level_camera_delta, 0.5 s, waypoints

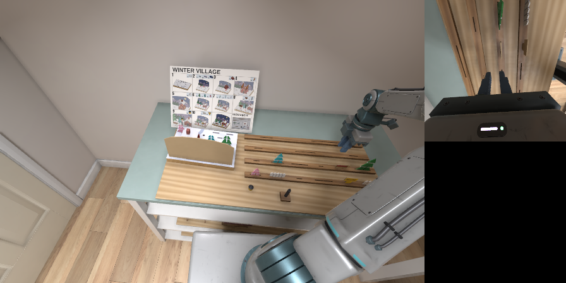R 519 607 481, 0 100 0, -11 0 -99, 18. Base. Camera 1542, 0 77 64, 100 0 0

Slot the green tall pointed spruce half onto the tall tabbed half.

R621507467500499499500 B500500500
